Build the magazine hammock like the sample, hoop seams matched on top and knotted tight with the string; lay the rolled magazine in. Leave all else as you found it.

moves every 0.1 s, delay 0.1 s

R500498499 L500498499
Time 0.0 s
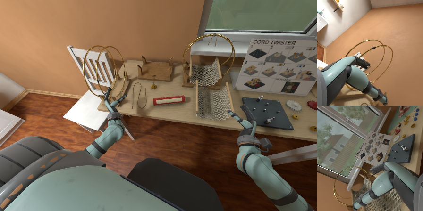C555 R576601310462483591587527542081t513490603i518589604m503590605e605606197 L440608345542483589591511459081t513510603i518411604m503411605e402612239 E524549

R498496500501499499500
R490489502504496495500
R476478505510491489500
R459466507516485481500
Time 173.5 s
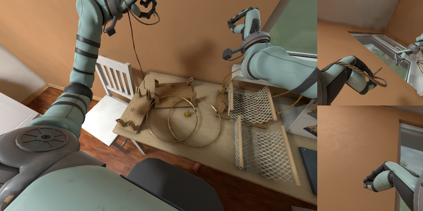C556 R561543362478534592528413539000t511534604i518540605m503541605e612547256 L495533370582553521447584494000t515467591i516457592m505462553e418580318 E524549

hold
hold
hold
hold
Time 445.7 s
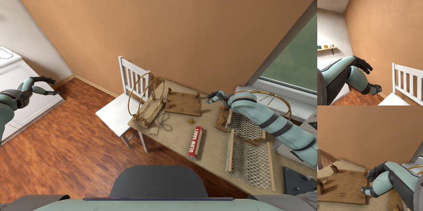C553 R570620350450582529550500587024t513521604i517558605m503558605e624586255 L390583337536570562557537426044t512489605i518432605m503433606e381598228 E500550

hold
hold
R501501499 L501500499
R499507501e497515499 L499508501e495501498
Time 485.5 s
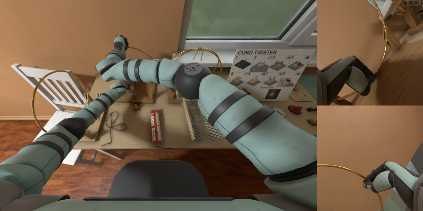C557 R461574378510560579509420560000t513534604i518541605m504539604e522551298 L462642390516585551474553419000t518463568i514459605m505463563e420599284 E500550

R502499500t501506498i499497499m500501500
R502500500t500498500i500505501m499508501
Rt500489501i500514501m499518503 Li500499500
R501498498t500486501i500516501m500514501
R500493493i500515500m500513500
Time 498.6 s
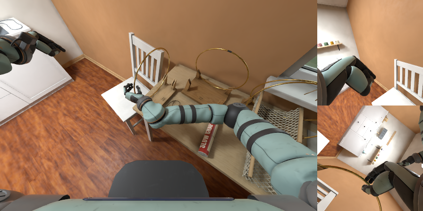C557 R472599337496521598401484500013t513526604i518550605m503552605e570590294 L414557344536575556556531423000t518463568i515460604m505463563e371571252 E500550

Rt500503500i500495500m500495500
Rt500503500i500496500m500495500
Rt499503500i500495500m500495500
Rt499504500m500495500
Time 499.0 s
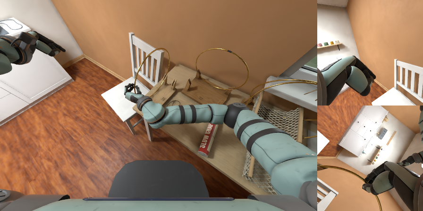C557 R472599337496521598401484500004t513529604i518545605m503547605e570590294 L414557344536575556556531423000t518463568i515460604m505463563e371571252 E500550

Rt500501500i500498499m500500499
Rt501505498i500497498m500500499
Rt501507497i499496497
Ri499496498m500499499
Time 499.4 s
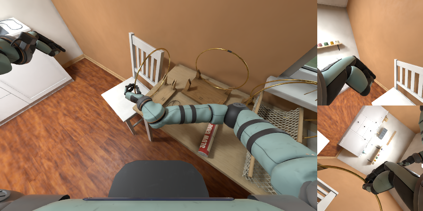C557 R472599337496521598401484500001t513530604i518543605m503544605e570590294 L414557344536575556556531423000t518463568i515460604m505463563e371571252 E500550

Rt501507498i499495499m500498500
hold
Rm500498500
R501497498499500500500
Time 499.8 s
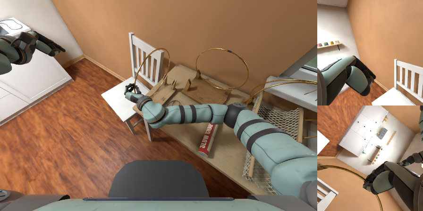C557 R472599337496521598401484500000t513531604i517543605m503543605e570590294 L414557343536575556556531423000t518463568i515460604m505463563e371571252 E500550

R502491500496500503500i500495498
R504485502493500506500
R505479504490499509500
R505475505488499511500
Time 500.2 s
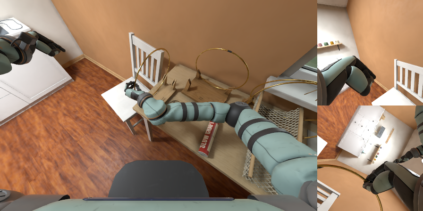C557 R472595338495528596402479501000t514532604i517542605m503542605e571589294 L414557343536575556556531423000t518463568i515460604m505463563e371571252 E500550

R507475507486499511500
R509476509486499511500
R509477510487500512500e511486505
R510478511487500512500
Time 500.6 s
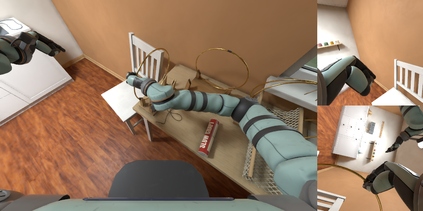C557 R475587341488544589407465505000t514532604i517542605m503542604e575584296 L414557343536575556556531423000t518463568i515460604m505463563e371571252 E500550

R511479512487499512500
R512481513487499512500
R513483514487500512500
R513484515487500512500
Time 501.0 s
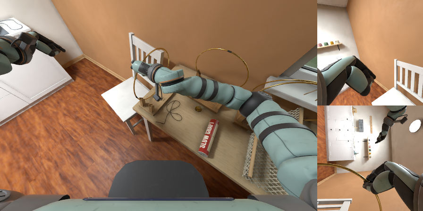C557 R479578348477560577416448514000t514532604i517541605m503542604e580578298 L414557343536575556556531423000t518463568i515460604m505463563e371571252 E500550

R513486515487500512500
R514487516487500512500
R515488516487500512500
R514490515487500512500
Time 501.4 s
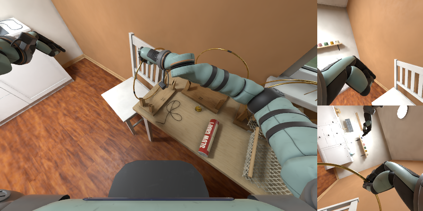C557 R484573355465569564426438526000t514532604i517541605m503542604e585574298 L414557343536575556556531423000t518463568i515460604m505463563e371571252 E500550

R513492514489500511500
R512495512491500509500
R511497511492500507500
R510498510493500507500
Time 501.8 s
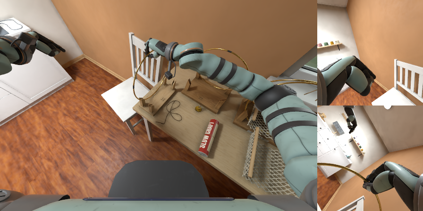C557 R489571360455572553435433536000t514532604i517541605m503542604e589570298 L414557343536575556556531423000t518463568i515460604m505463563e371571252 E500550

R510498509493501507500t499506498
R509499509492501507500
R508499508493500506500
R508498507494500505500
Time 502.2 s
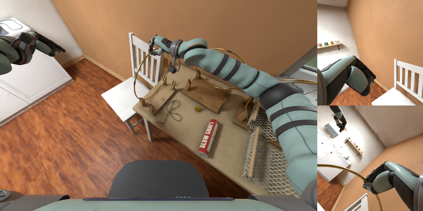C557 R492572365446572544444431545000t513532604i517541605m503542604e591568297 L414557343536575556556531423000t518463568i515460604m505463563e371571252 E500550

R505498504496500503500
R502499501t501505499
R501499499
hold
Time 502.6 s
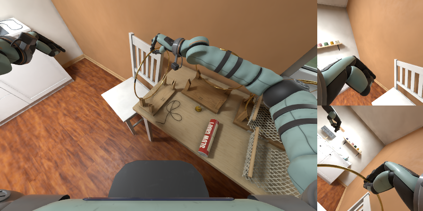C557 R494572367444572540446431548000t512533604i517541605m503542604e592565298 L414557343536575556556531423000t518463568i515460604m505463563e371571252 E500550

R501498498t501506498i500495498m500499499
R501499498
R501501498t501504499i500497499m500499500
Rt500501500i499499500m500500501
Rt500499500i500501500m500501501
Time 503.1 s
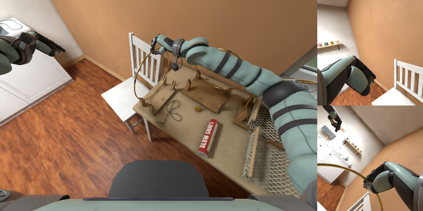C557 R494572367444572540446431548000t513533604i518541605m503541604e592565298 L414557343536575556556531423000t518463568i515460604m505463563e371571252 E500550

Rt500498500i500501500m500502500
Rt500498500i500502500m500503500
Rt500498500i500506501m500504500
Rt500495500i500511500m500508500
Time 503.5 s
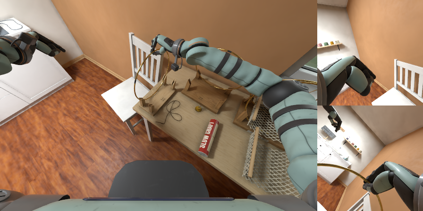C557 R494572367444572540446431548000t512530604i518541605m503543604e592565298 L414557343536575556556531423000t518463568i515460604m505463563e371571252 E500550

Rt500490500i500518499m500512501
Rt500492500i500514500
Rt500496500i500508500
hold
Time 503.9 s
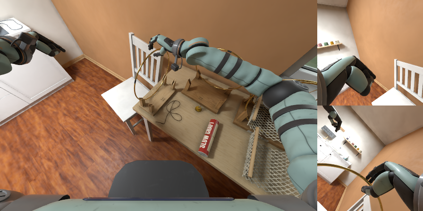C557 R494572367444572540446431548021t512522604i518556605m503554605e592565298 L414557343536575556556531423000t518463568i515460604m505463563e371571252 E500550

Rm500501500
R502497498
R507491494
R511485490501500500500
R508486486503500498500
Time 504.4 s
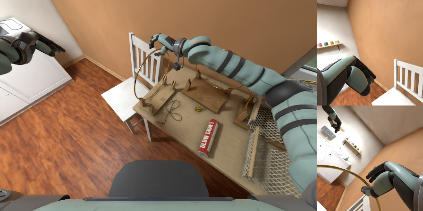C557 R496570366444572540446431548022t512522604i517556606m503556605e593565297 L414557343536575556556531423000t518463568i515460604m505463563e371571252 E500550

R502490483506500495500
R494496480509500492500
R488500479511500490500
R486502478512500489500
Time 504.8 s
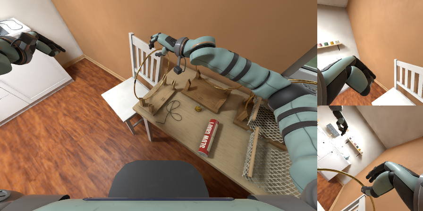C557 R496567360449572547441431542022t512522604i517556606m503556605e595566296 L414557343536575556556531423000t518463568i515460604m505463563e371571252 E500550

R486502477512500489500
R486502477512500488500
R486502477513499488500
R486503477513500489500
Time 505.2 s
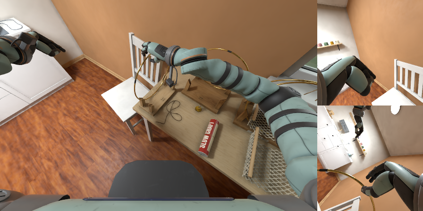C557 R489569350464570562428437529022t512522604i517556606m503556605e591570296 L414557343536575556556531423000t518463568i515460604m505463563e371571252 E500550

R487505478512500489500
R487508479512500488500e487504504
R488512480513500488500e486506503
R489515481513500489500e486511501
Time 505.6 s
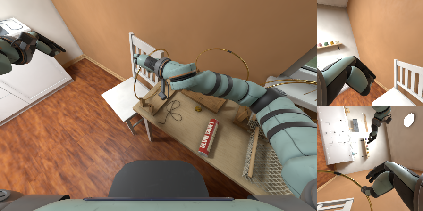C557 R483572341475562575417446517022t512522604i517556606m503556605e586573298 L414557344536575556556531423000t518463568i515460604m505463563e371571252 E500550

R489517482512501489500e485513500
R489518483512501489500
R489518483513500489500
R490517483513500490500
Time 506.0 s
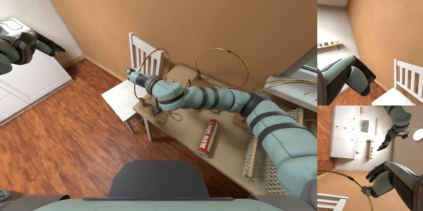C557 R478580334486550586409459509022t512522604i517556606m503556605e579579298 L414557344536575556556531423000t518463568i515460604m505463563e371571252 E500550

R491516484511501490500
R493513487509501492500
R495508491506500495500
R498504495503500497500
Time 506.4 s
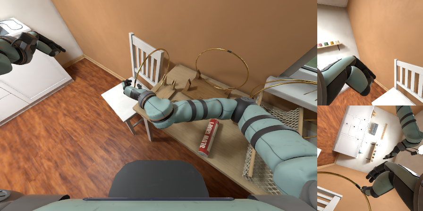C557 R474586329492537593405470504022t512522604i517556606m503556605e573584297 L414557344536575556556531423000t518463568i515460604m505463563e371571252 E500550

hold
hold
hold
R502503505501499501500
R502507512502498501500
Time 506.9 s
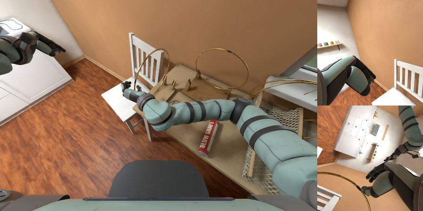C557 R474587328493536593404472503022t512522604i517556606m503556605e572585296 L414557344536575556556531423000t518463568i515460604m505463563e371571252 E500550

R501507515e505494502
R501505515501499501500e502493503
R500504513
R500503511
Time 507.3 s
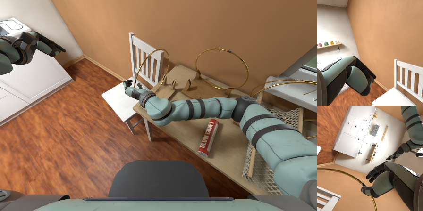C557 R474591334491533594404471501022t512522604i517556606m503556605e574583297 L414557344536575556556531423000t518463568i515460604m505463563e371571252 E500550

R500501506
hold
hold
Rt500502500i500496500m500497500
Rt500504500i500494500m500495500
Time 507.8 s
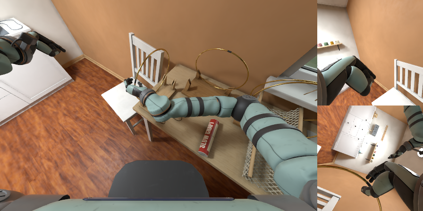C557 R474592338490533594404471501021t512522604i517556606m503556605e574583297 L414557344536575556556531423000t518463568i515460604m505463563e371571252 E500550

Ri500494500m500495500
Rt500504501i500494500m500495500
Rt500504501i500494500m500495500
Rt500504500i500494500m500495500
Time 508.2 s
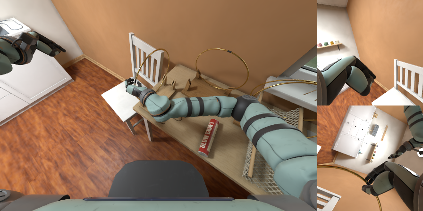C557 R474592338490533594404471501011t512526605i518550606m503550605e574583297 L414557344536575556556531423000t518463568i515460604m505463563e371571252 E500550

Rt500506500i500493500m500494500
Rt500507500m500494500
Ri500498499
Rt500503499i500496499m500499499
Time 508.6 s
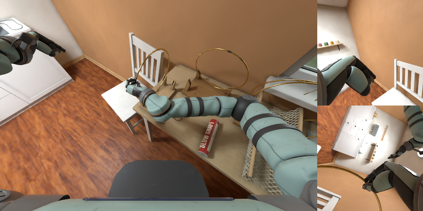C557 R474592338490533594404471501001t512531605i518545606m503545606e574583297 L414557344536575556556531423000t518463568i515460604m505463563e371571252 E500550

Rt501507497i500494498m500498498
Rt501509496i499492497
Ri499493497
Rt501510497i499493498m501496499
R501497499499500501500
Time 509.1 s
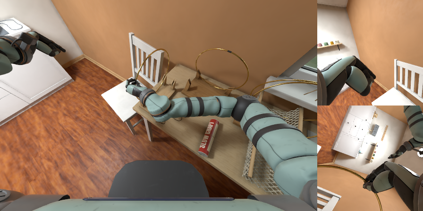C557 R474592338490533594404471501000t512532604i518543605m503544605e574583297 L414557344536575556556531423000t518463568i515460604m505463563e371571252 E500550

R502495499
R503493500498500502500i499493497m500498499
R503491502496500504500
R504489503494500505500
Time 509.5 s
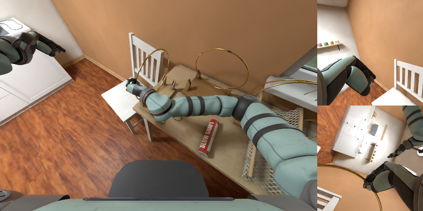C557 R474591338490535593405469501000t513532605i518543606m504542605e575582297 L414557344536575556556531423000t518463568i515460604m505463563e371571252 E500550

R506487504493500506500
R507485506492499507500
R508484508491499508500
R510483510489499510500
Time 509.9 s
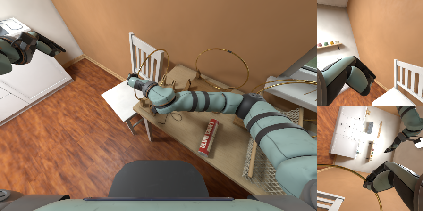C557 R476587340487543589408462504000t513533605i517542605m504542605e577580298 L414557343536575556556531423000t518463568i515460604m505463563e371571252 E500550

R511482511488499511500
R512481512487499511500e513484502
R513482514487499512500e513484502
R513483515487499512500
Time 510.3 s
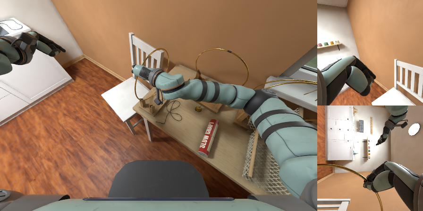C557 R480580345476557579415448512000t513534604i517542605m504542605e583574298 L414557344536575556556531423000t518463568i515460604m505463563e371571252 E500550

R513486515486499512500
R514487516486499512500
R515487516487499512500
R514486515488500512500
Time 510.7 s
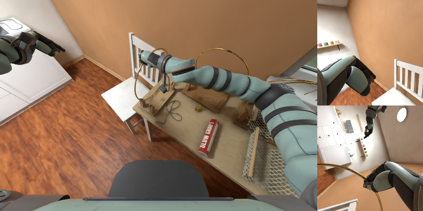C557 R484575351466566567424438521000t513534604i517542605m504542605e589569298 L414557343536575556556531423000t518463568i515460604m505463563e371571252 E500550

R513484514488500511500
R512482511490501510500
R510479505491503509500
R508478499493504507500
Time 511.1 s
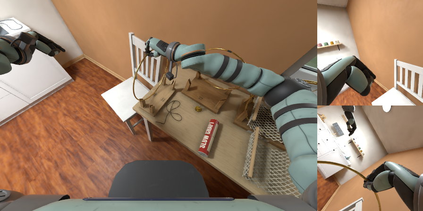C557 R489569358453570554436431533000t513534604i517542605m504542605e592564298 L414557343536575556556531423000t518463568i515460604m505463563e371571252 E500550

R507478493494506506500
R505478488495507505500
R503478485497508504500
R502478482498509502500i500495499m500498499
